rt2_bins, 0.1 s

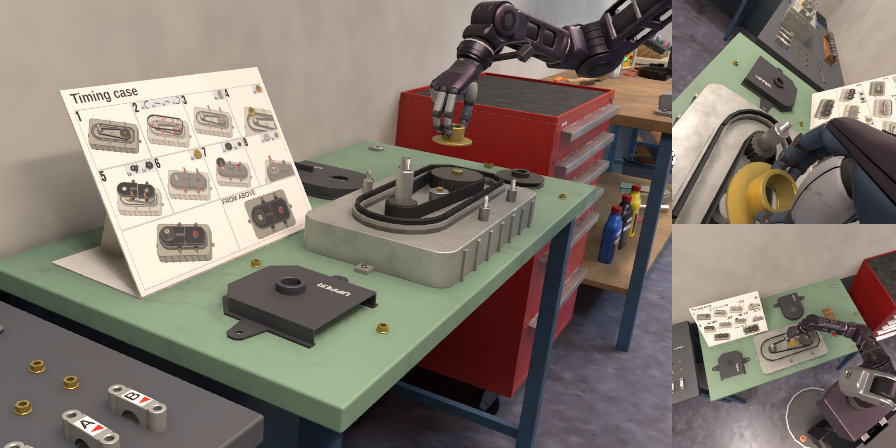R 454 -60 199, -1 -1 -100, 50 86 -1, 31, tips 13 17 104, 20 60 105, 5 61 105, -9 36 47, -18 35 43. Base. Camera 314 1218 455, 24 -91 -33, -96 -28 7

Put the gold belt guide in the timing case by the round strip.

0 136 145 130 128 128 128 203 128 128 128 128 128 128 128 128 128 128 128 128 128 128 128 128 128 128
